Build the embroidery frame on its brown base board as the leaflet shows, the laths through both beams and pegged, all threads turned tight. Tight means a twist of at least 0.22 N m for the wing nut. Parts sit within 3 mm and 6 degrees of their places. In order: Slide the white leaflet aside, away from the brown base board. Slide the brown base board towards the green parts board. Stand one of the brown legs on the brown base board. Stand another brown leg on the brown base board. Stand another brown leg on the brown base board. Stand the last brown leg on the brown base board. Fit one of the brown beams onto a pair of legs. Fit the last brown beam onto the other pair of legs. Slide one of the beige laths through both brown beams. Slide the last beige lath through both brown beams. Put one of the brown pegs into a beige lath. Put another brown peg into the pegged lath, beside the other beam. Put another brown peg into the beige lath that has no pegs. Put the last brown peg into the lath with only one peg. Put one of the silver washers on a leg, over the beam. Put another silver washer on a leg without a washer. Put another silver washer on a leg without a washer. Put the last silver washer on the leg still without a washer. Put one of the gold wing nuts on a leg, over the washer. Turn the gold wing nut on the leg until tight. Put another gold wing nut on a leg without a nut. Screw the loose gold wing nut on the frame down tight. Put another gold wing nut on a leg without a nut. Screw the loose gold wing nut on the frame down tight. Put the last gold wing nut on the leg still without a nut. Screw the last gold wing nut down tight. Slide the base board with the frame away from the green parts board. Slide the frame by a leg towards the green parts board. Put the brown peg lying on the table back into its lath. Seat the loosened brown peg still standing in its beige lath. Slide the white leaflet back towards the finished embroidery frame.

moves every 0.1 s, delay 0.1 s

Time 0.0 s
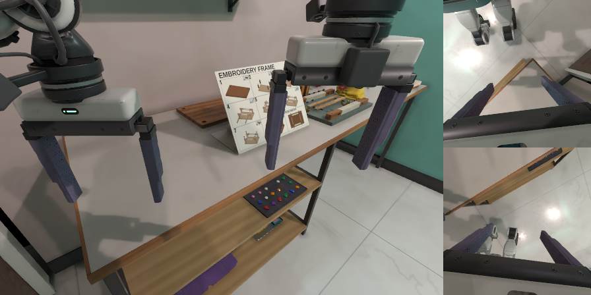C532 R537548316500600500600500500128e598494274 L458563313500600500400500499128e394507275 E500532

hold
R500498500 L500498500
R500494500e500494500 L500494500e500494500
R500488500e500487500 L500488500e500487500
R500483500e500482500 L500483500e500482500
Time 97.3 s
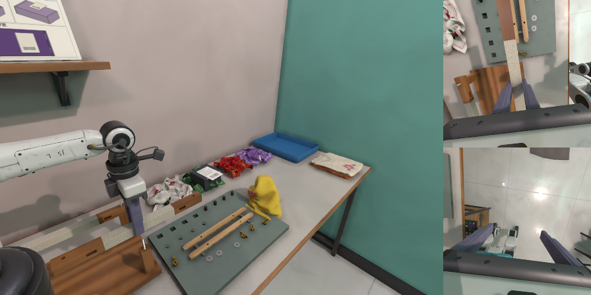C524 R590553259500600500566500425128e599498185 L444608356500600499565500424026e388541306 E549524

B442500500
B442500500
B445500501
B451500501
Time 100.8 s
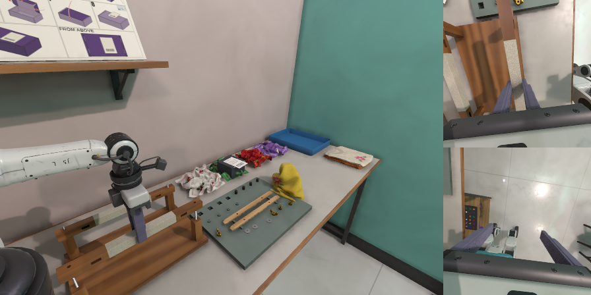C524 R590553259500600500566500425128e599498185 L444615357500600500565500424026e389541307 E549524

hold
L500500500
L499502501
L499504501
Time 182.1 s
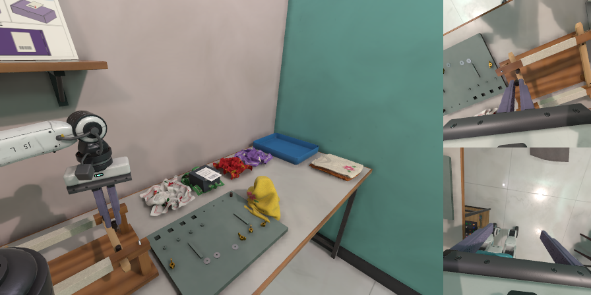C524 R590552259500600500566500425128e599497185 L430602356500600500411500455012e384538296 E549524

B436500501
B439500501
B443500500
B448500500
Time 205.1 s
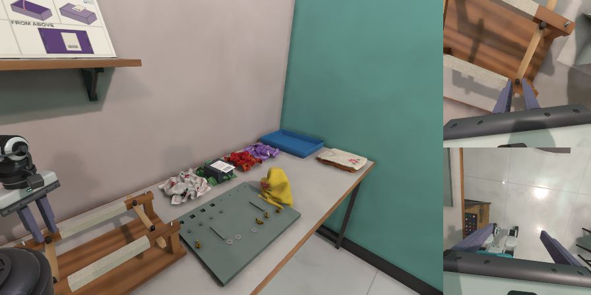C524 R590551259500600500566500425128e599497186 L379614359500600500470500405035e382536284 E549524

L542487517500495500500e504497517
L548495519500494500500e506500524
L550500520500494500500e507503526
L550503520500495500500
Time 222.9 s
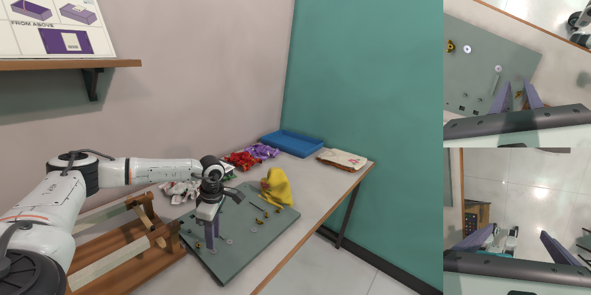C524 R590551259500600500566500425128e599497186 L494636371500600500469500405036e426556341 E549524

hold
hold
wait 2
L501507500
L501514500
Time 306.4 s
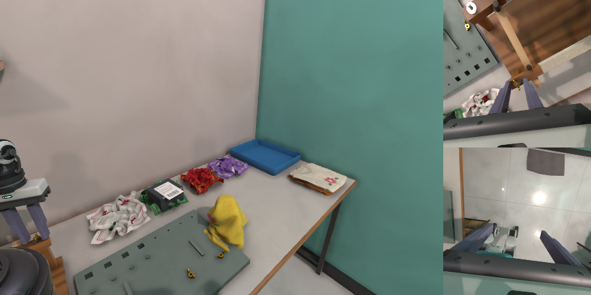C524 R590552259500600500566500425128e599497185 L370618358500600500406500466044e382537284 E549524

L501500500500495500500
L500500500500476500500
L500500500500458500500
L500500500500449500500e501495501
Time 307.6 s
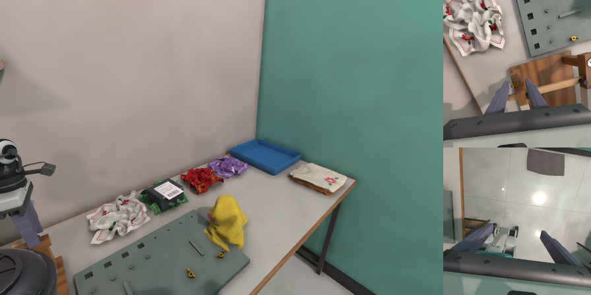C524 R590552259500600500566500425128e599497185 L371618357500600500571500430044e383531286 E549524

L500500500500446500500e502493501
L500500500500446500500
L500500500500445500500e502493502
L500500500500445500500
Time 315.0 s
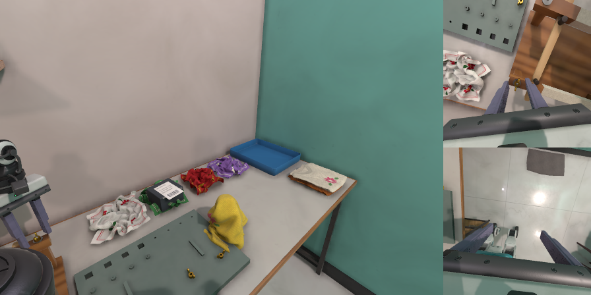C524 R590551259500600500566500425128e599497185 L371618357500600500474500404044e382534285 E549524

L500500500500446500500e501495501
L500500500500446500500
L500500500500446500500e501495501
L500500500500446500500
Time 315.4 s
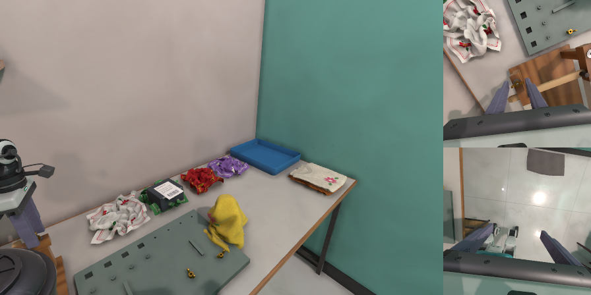C524 R590551259500600500566500425128e599497185 L371618357500600500554500416044e383532286 E549524

L500500500500447500500
L500500500500454500500e501495501
L500500501500465500500
L500500500500481500500
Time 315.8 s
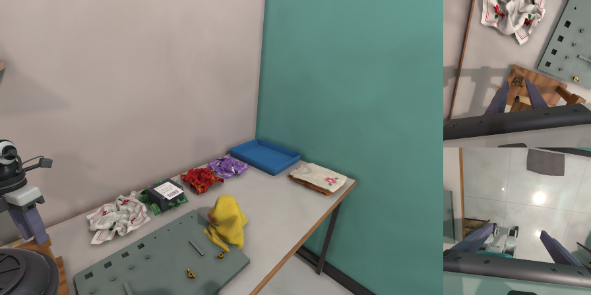C524 R590552259500600500566500425128e599497185 L371619358500600500598500479044e383530287 E549524

hold
hold
L500500500500500500460
L500500500500500500460
L500500500500500500460
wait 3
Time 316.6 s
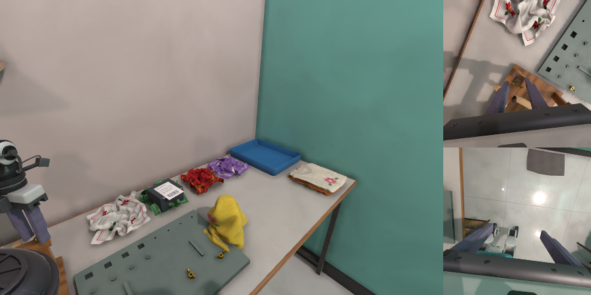C524 R590552259500600500566500425128e599497185 L371619357500600500599500485044e383529287 E549524

L500500500500500500461
hold
hold
hold
L500500500500506500500
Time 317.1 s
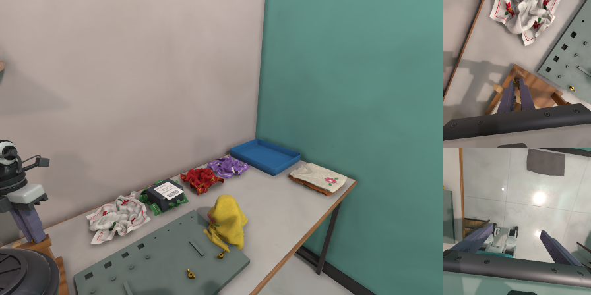C524 R590552259500600500566500425128e599497185 L371618357500600500599500485013e383529287 E549524

L500500500500526500500
L500500500500545500500e498508497
L500500500500553500500
L499500500500551500500
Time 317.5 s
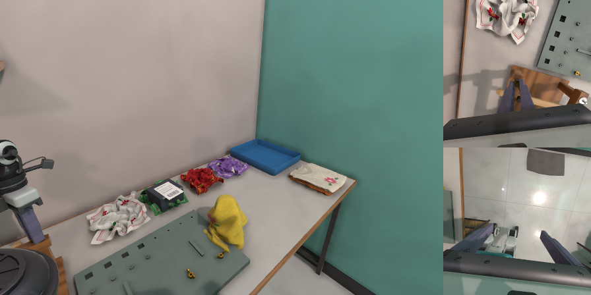C524 R590552259500600500566500425128e599497185 L371618357500600500581500441013e383531286 E549524

L499500500500540500500
L499500500500530500500
L499500500500526500500e499505497
L499500500500526500500
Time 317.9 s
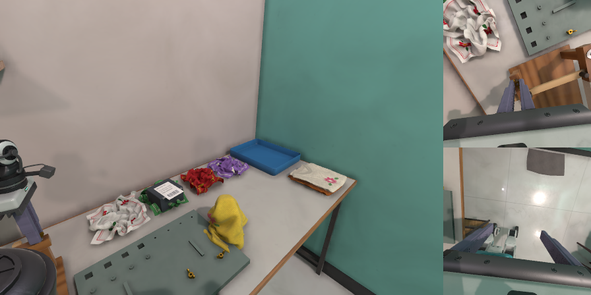C524 R590552259500600500566500425128e599497185 L371618358500600500541500409013e383532286 E549524

L499500500500526500500
L500500500501525500500
L499500500501526500500
L499500500500525500500
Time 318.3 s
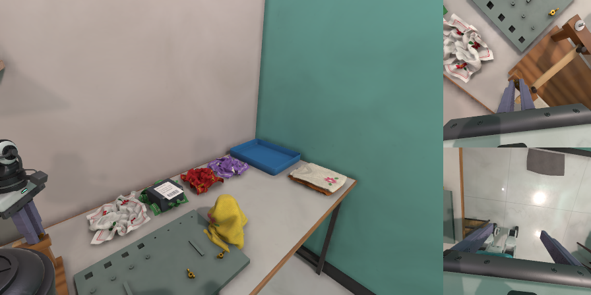C524 R590552259500600500566500425128e599497185 L371618358500600500505500400013e382533285 E549524

L499500500500518500500e499505498
L499500500500513500500
L499500500500511500500
L500500500500498500500
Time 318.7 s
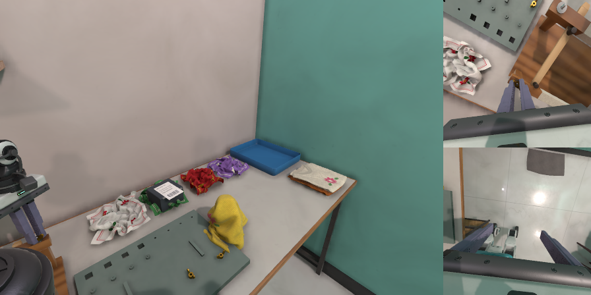C524 R590552259500600500566500425128e599497185 L371619358500600499477499403014e382535286 E549524

hold
hold
hold
hold
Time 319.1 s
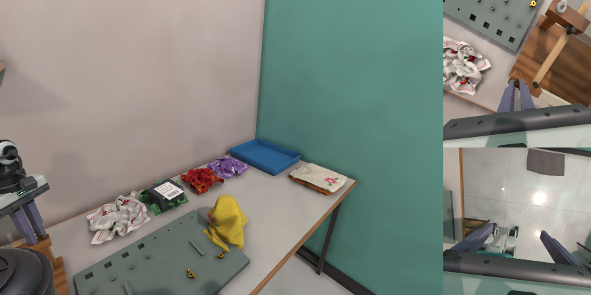C524 R590552259500600500566500425128e599497185 L371619358500600499480500402013e382535286 E549524

L500500500500500500531
hold
hold
hold
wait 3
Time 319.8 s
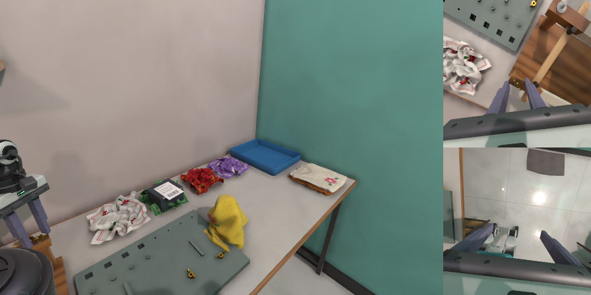C524 R590552259500600500566500425128e599497185 L371618358500600499480500402044e382535285 E549524

hold
L500493500
L501485500500500500486
L505480500500499500500
L511479501500497500500
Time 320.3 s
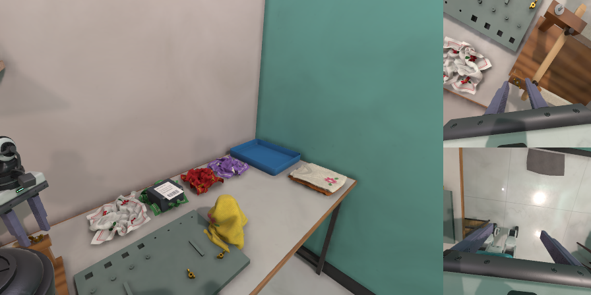C524 R590552259500600500566500425128e599497185 L371614358500600500480500402044e382533285 E549524

L526484502500494500500
L543492503500492500500e501495500
L550500503500490500500e501498504
L551506504500489500500e502498508
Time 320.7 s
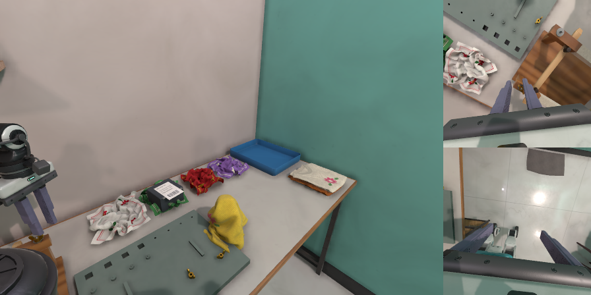C524 R590552259500600500566500425128e599497186 L382608358500600500488500401030e383530284 E549524

L551510504500489499500e503499513
L551511503500490499500e504501517
L550511503500490499500e505501519
L550511504500490499500e506503522
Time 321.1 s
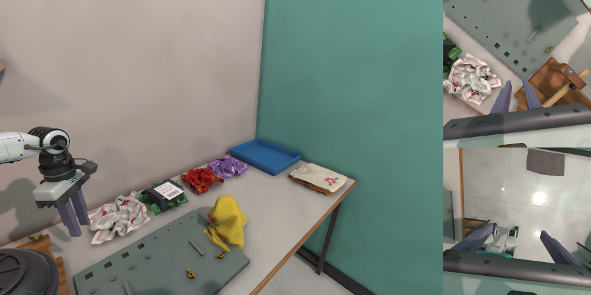C524 R590552259500600500566500425128e599497185 L408613360500600500506500400030e385529292 E549524

L551511504500489499500e508506526
L551512504500489500500e510507529
L550512503500490500500e512508530
L550511503500490499500e514508530
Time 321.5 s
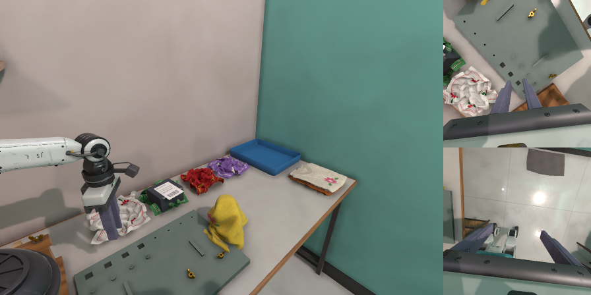C524 R590552259500600500566500425128e599497185 L430618362500600500523500403030e389532305 E549524

L551511503500489499500e516511531
L550511504501489500500e519516533
L550511504501490500500
L551511504500490499500
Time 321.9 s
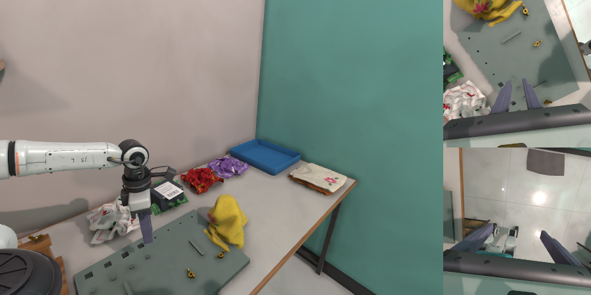C524 R590552259500600500566500425128e599497185 L450622363500600500536500407030e395537316 E549524

L550512503500489499500
L550512504501489500500
L550511503500490500500
L550511503500490500500
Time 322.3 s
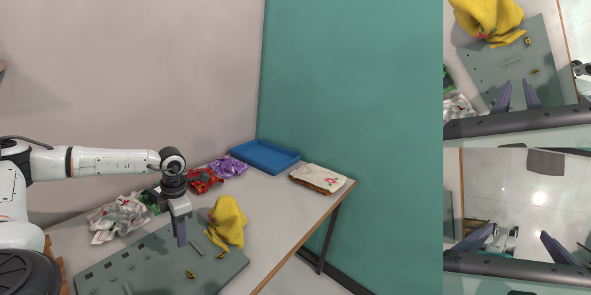C524 R590552259500600500566500425128e599497185 L472628365500600500551500414030e408544330 E549524

L549511504501490500500
L546510504501491499500
L535508503501493499500
L523505501500495499500
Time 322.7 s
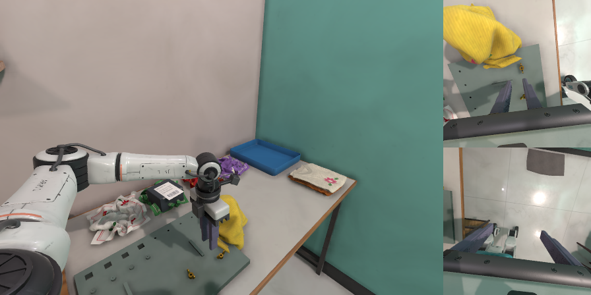C524 R590552259500600500566500425128e599497185 L494633366500600500563500422030e425553341 E549524

L511502501
hold
L500500500501500500500
hold
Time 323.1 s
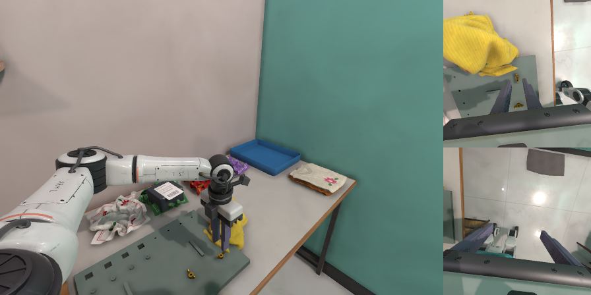C524 R590552259500600500566500425128e599497185 L500634367500600500567500425030e430555342 E549524

hold
L500508500
L500516500
L500520500
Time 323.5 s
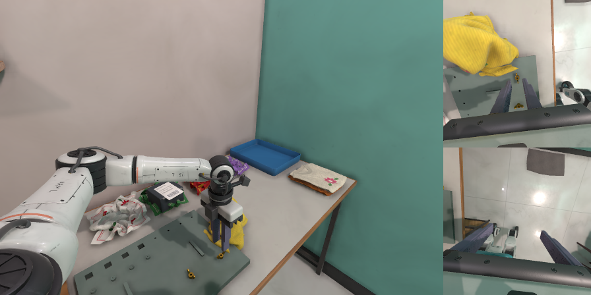C524 R590552259500600500566500425128e599497185 L500635367500600500567500426030e430555343 E549524

L501520501
L500519501
L500517500
L500512499
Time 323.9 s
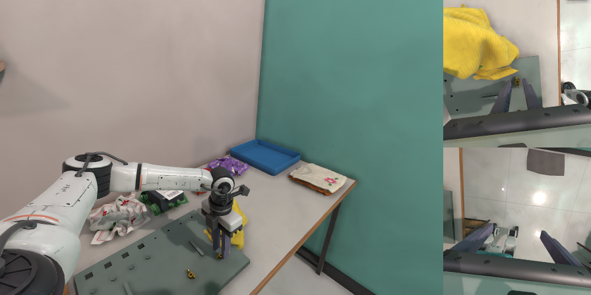C524 R590552259500600500566500425128e599497185 L500644367500600500567500426030e432558343 E549524

L500507500
hold
L500501500
hold
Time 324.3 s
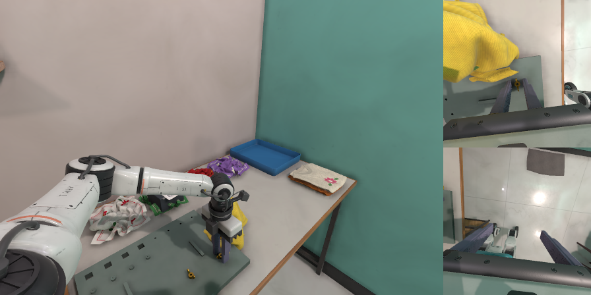C524 R590552259500600500566500425128e599497185 L500648367500600500567500426030e433559343 E549524

hold
L500500500499500500470
hold
hold
hold
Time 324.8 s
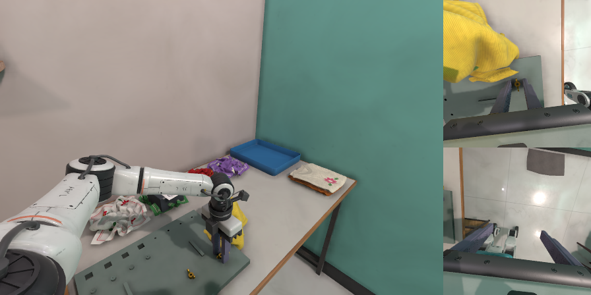C524 R590552259500600500566500425128e599497185 L500648367500600499567500426030e433559343 E549524

hold
hold
hold
hold
L499492500
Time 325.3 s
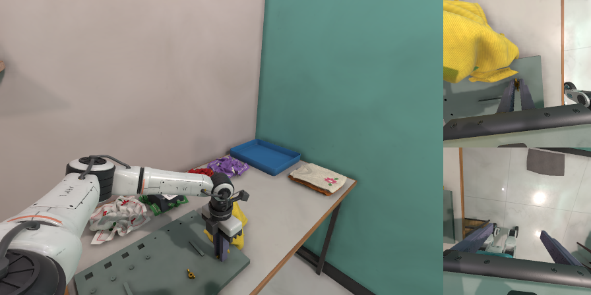C524 R590552259500600500566500425128e599497185 L500648367500600499567500426014e433559343 E549524

L497484500500498500500
L487476502500488500500
L475472504500478500500
L466475504500470500500
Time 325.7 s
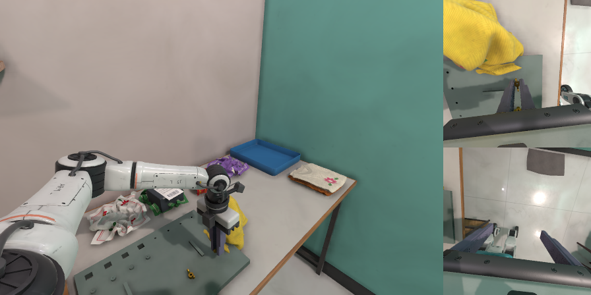C524 R590552259500600500566500425128e599497185 L496640368500600500576500435014e429557342 E549524

L461480504499466500500
L459484505499464500500
L459486505500464501500
L459488505500464501500
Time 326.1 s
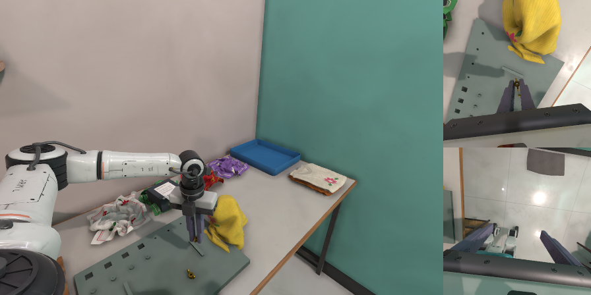C524 R590552259500600500566500425128e599497185 L479631370501600500598499482014e415549336 E549524

L460489505500464500500
L459489506499464500500
L459489506499464501500e479490481
L459489505500464501500
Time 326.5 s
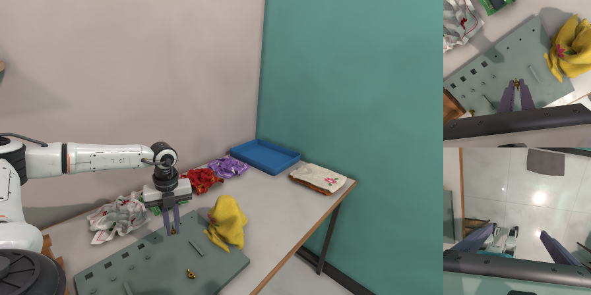C524 R590552259500600500566500425128e599497185 L461626372500600500593500537014e405542327 E549524

L460489505500465500500
L459489505500465500500
L459489506500464501500
L460490505500464501500
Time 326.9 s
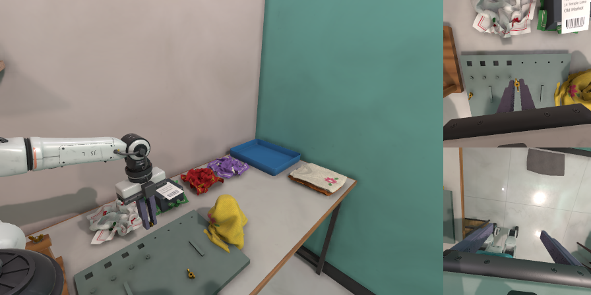C524 R590552259500600500566500425128e599497185 L443621374501600500560499580014e397537318 E549524

L460490505500464500500e489495483
L459489505500464500500
L459489505500464500500
L459489505499465501500
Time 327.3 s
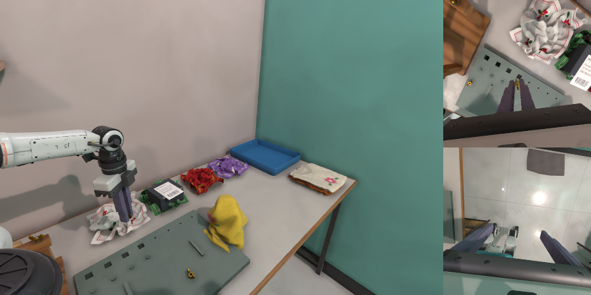C524 R590552259500600500566500425128e599497185 L425616377501600500508500600014e392534311 E549524

L459489506500465501500
L459489506500464500500e496498492
L460489505500465500500e497499494
L464491504500468501500e498498495
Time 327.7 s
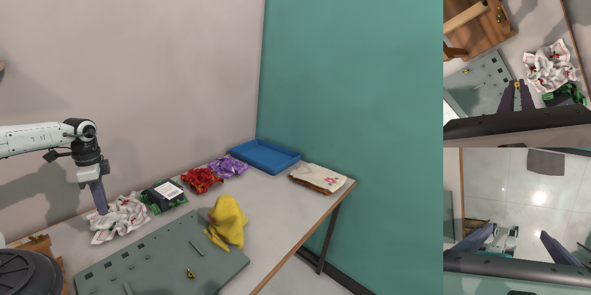C524 R590552259500600500566500425128e599497185 L404610379501600500448500586014e390531306 E549524

L469492504500473501500
L478494503500481500500
R500500500 L488497502500489500500
L495499501500495501500
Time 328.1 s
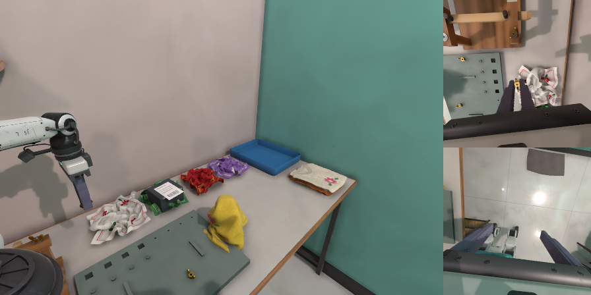C524 R590552259500600500566500425128e599497185 L394608380501600500425500567014e390531306 E549524

hold
L500500500
hold
hold
B495500500
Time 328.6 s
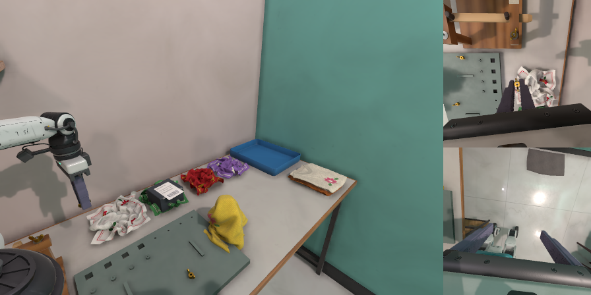C524 R590552259500600500566500425128e599497185 L394608380500600500424500565014e390531306 E549524

B487500500
B478500501
B470500501
B461500501
